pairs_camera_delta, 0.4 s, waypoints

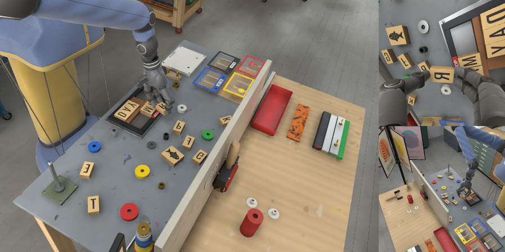R -107 -83 1213, 14 74 66, -63 -44 63, 51, tips 0 -37 176, 15 37 178, -15 37 178. Base. Camera 938, 11 -67 -73

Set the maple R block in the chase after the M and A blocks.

position x=-22 y=-51 z=+55 rotation rx=+2.2 ry=-18.2 rz=-6.5 grip=-14 thumb thumb_x=+0 thumb_y=+9 thumb_z=-2 index index_x=+0 index_y=-7 index_z=-1 middle middle_x=+0 middle_y=-6 middle_z=-1 | base forward=+0 left=+0 turn_left=+0.0
